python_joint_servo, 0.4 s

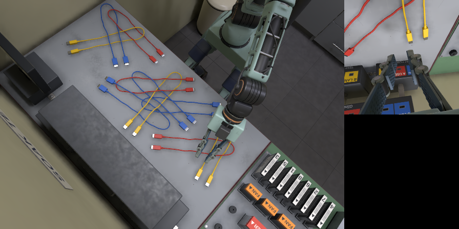R joints -33 18 -5 95 -10 36 20, 593 270 932, 52 14 -85, -25 97 0, 24. Torso joints 164. Base. Camera 851 229 1786, -31 -15 -94, -69 71 12
arm.servo_j([-0.568, 0.309, -0.079, 1.656, -0.173, 0.636, 0.354])
arm.gripper.move(0.024)
torso.move(0.164)
base.move(0.000, 0.000, 0.000)

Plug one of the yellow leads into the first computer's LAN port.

arm.servo_j([-0.622, 0.419, -0.099, 1.589, -0.227, 0.553, 0.446])
